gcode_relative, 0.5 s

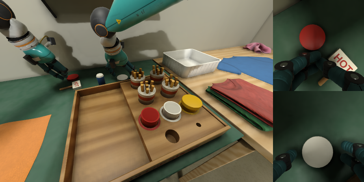R 602 -105 27, 33 -21 -92, -55 -84 -1, 73, tips 0 -45 146, 12 45 147, -12 45 146. L 651 150 50, 28 -19 -94, -56 -83 0, 0, tips 0 4 145, 12 -4 147, -12 -6 146. Base. Head -20 40. Camera 188 -29 272, 72 -26 -64, -34 -94 0

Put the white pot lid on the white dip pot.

T1 G91 G1 X4.0 Y0.0 Z-1.6 A4.2 B7.5 C0.3 S73.5
